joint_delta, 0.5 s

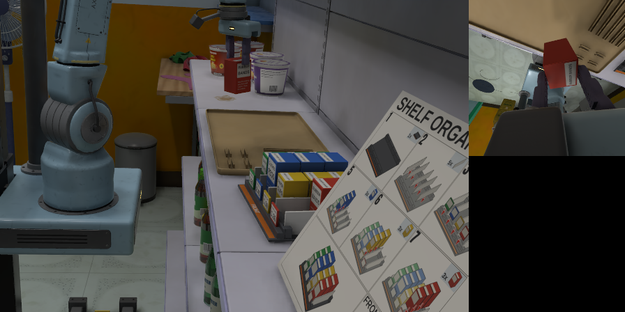R joints -44 3 -15 110 -22 76 -27, 391 187 203, 5 1 -100, 57 -82 2, 43. Torso joints 541. Base. Camera 251 -1194 413, 11 94 -31, 99 -10 6

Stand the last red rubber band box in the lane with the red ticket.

R622447402556500461644499 B500500500
